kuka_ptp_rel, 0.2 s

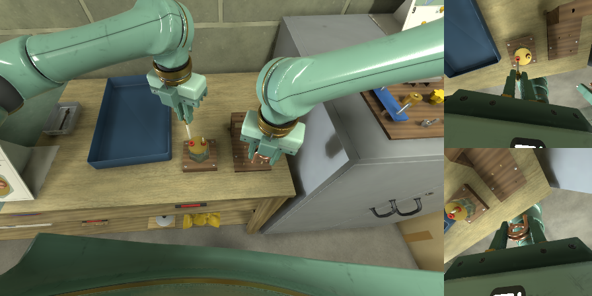R joints 107 24 -112 120 114 -83 132, 355 -70 174, 0 1 -100, -24 -97 -1, 40. L joints 82 33 -76 109 124 -123 98, 433 124 209, 0 0 -100, -31 -95 0, 11. Torso joints 374. Base. Camera 122 6 576, 52 5 -85, 9 -100 0

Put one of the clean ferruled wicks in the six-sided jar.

R: PTP_REL {A1 -0.30, A2 -0.04, A3 -0.11, A4 -0.14, A5 -0.28, A6 0.11, A7 -0.06}
R: GRIP(30.2)
L: PTP_REL {A1 -2.93, A2 -0.34, A3 0.98, A4 -0.67, A5 -2.57, A6 -0.08, A7 -0.92}
L: GRIP(0.0)
SET_torso({t1 1.8})
